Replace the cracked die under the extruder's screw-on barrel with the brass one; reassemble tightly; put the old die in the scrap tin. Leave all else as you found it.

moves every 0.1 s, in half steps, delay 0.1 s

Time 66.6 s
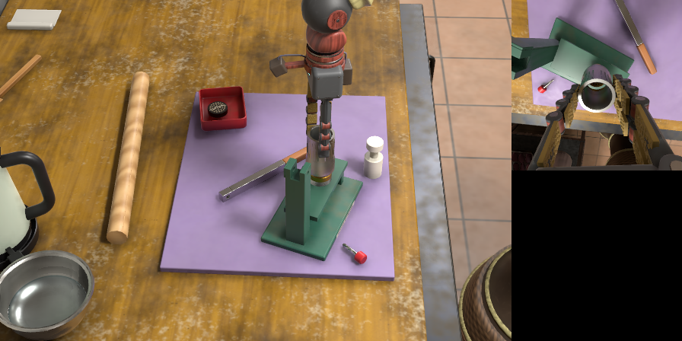C544 R529760545500600500492500600049e621649579

R502518501
R504516502
R504510502
hold
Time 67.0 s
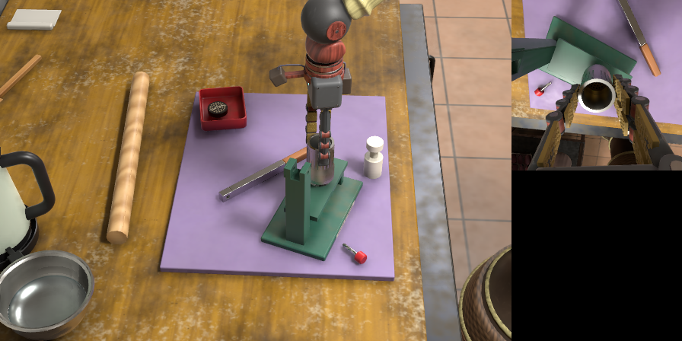C544 R529765544500600500492500600049e620651578

hold
R504498502500526500500
R504498502500558500500
R504498502500584500500
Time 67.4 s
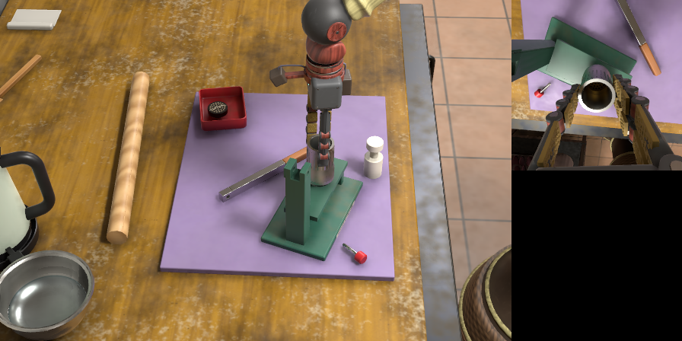C544 R529765545500600500498500600049e619651578

R504498502498600499500
R502498501498610499500
R502498501497612501500
R502498501497612501500
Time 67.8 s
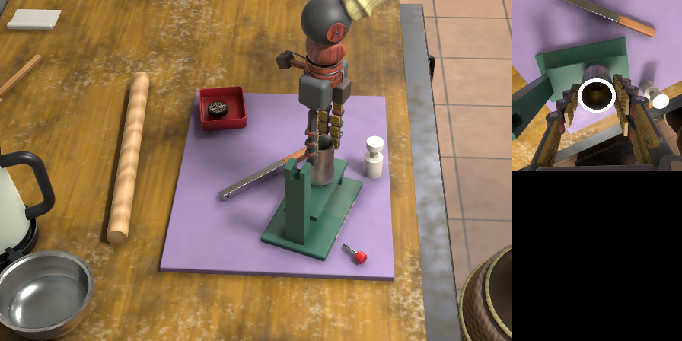C544 R529765545500600501563499578049e619651578

R502498501497612501500
R502498501497610501500
R502498501497610503500
R502498501497612503500
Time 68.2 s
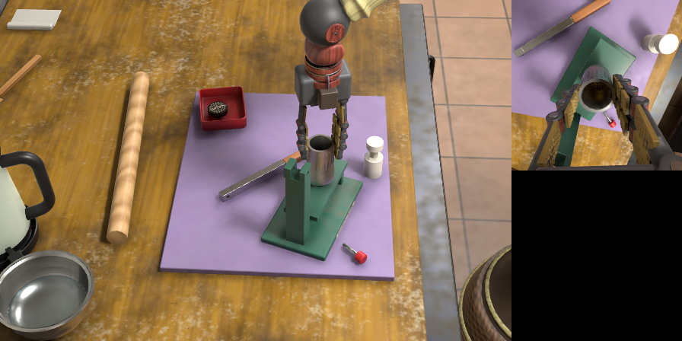C544 R529765545501600501600499507049e619652578

R502498501498612504500
R502498501498610504500
R502498501498610504500
R502498501498612504500
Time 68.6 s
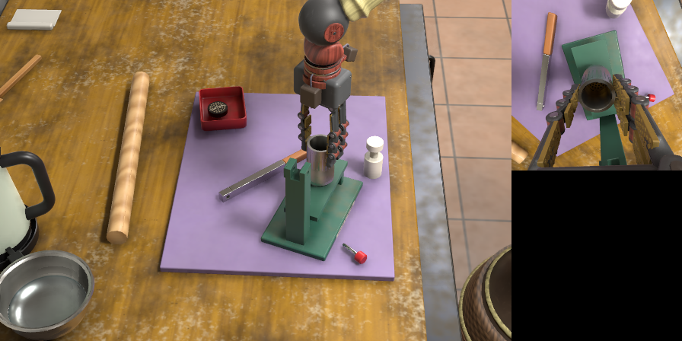C544 R529766545501600500574500432049e619652578

R502498501501612503500
R502498501501612503500
R502498501499612502500
R502498501499610502500
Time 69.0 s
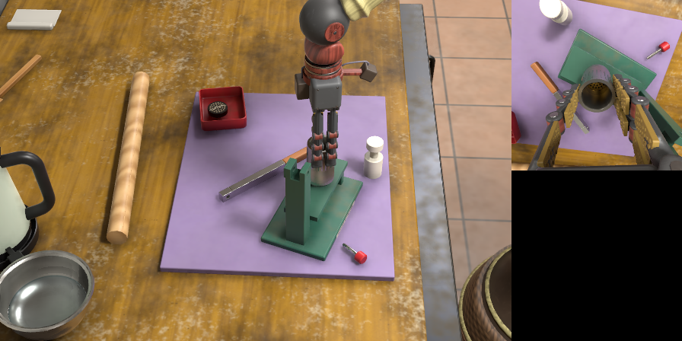C544 R529766545501600500501500400049e619652578

R502498501499610502500
R502498501499612502500
R502498501499612502500
R504498502499610502500
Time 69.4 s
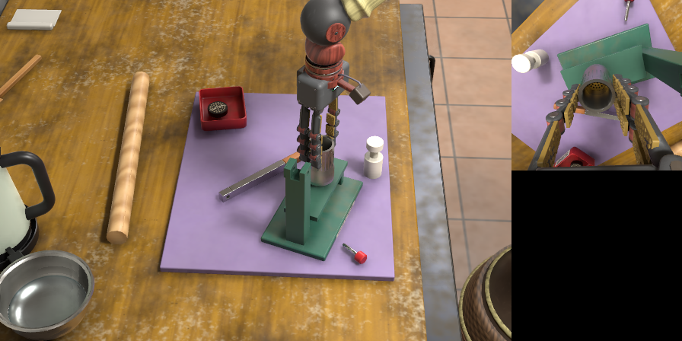C544 R529766545500600500428500431049e619652578

R504498502499610502500
R504498502497612501500
R504498502497612501500
R504498502499612502500
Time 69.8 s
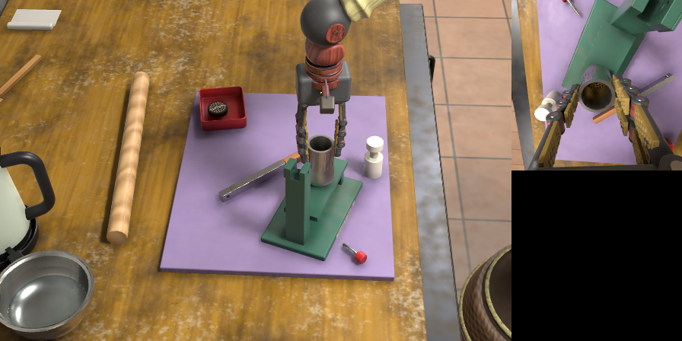C544 R529766545500600501400500495049e619652578

R504498502499608502500
R504496502499592502500
R504500502499572502511
R504500502499538502500
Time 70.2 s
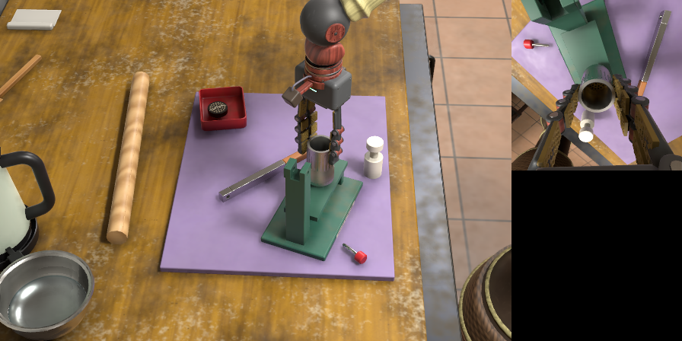C544 R529766545500600500431500573049e619652578

hold
R504498502500496500500
R502494501500488500500
R501494503502472501500
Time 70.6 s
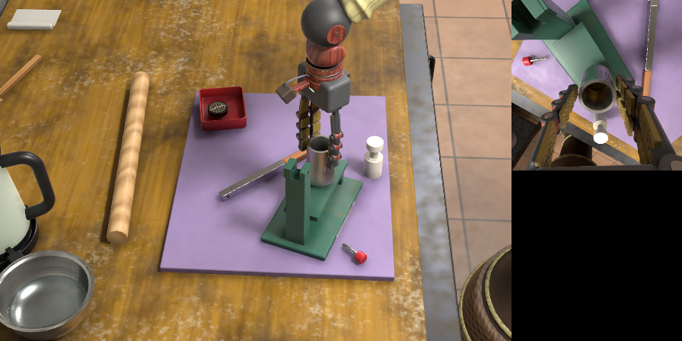C544 R529767544500600500444500583060e619652578

R503496503502450501500
R503496503500422500500
R503496503500400500500
R501496503500390500500
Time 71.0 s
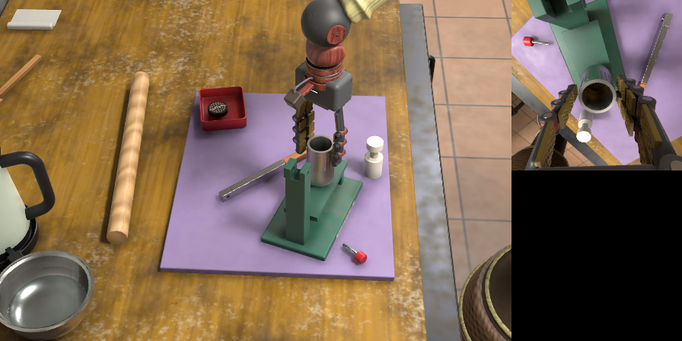C544 R529766544500600501424499565060e619652578

R502496501500388500500
R502496501500388500500
R504496502500388500500
R504494502500388500500
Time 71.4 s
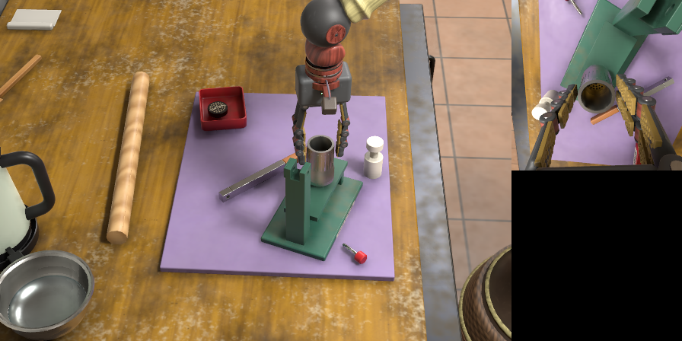C544 R529766545500600500400500491060e619652578

R503494503502388501500
R501496503502388501500
R502496501500388500500
R502496501500388500500
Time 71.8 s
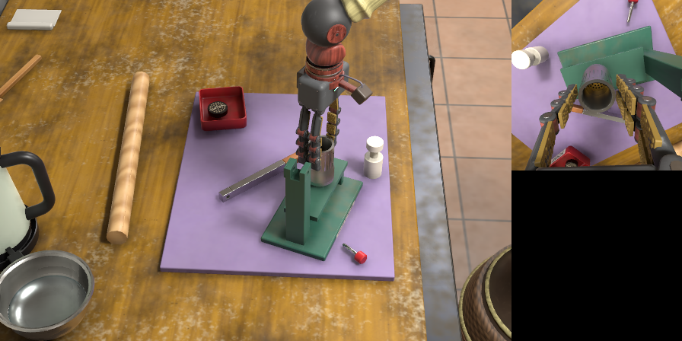C544 R529766545500600501448500415060e619652578

R503496503500388500500
R503496503502388501500
R502496501502388501500
R502496501502388501500
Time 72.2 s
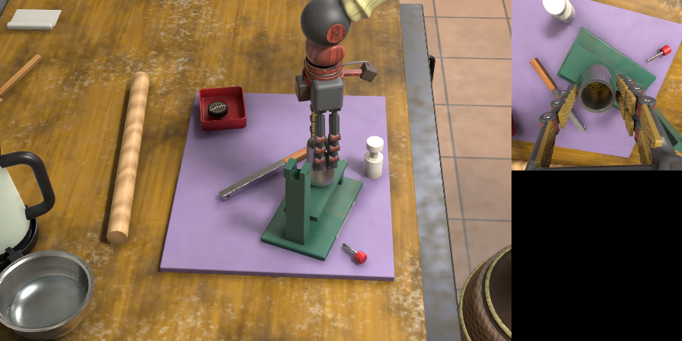C544 R529766545500600500527500404060e619652578

R504496502500388500500
R503496503500388500500
R503494503502388501500
R502494501502388501500
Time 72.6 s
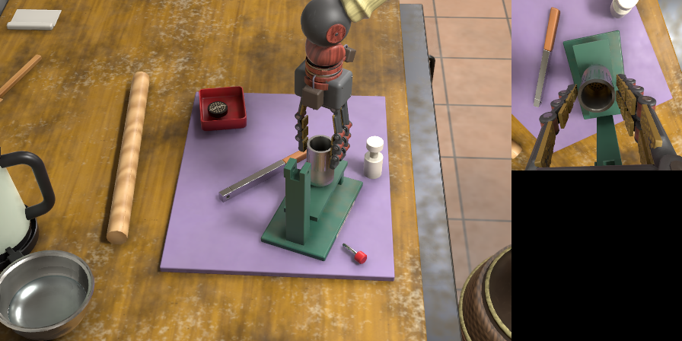C544 R529766545500600500589500454060e619652578

R503496499500386500500
R504496502501386498500
R503496503502388501500
R503496503502388501500
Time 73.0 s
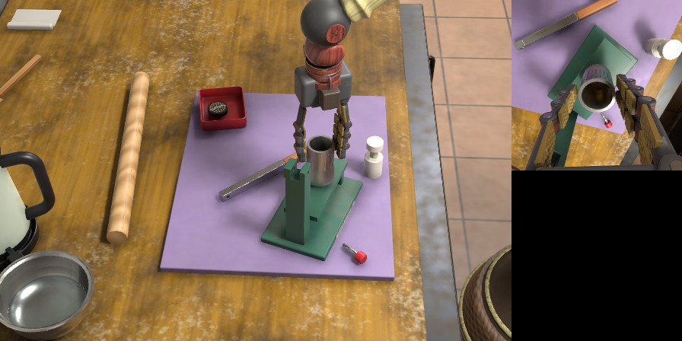C544 R529766544500600500594500535060e619652578

R504496502500388500500
R504494502500388500500
R503494503500392500500
R504496502500408500500
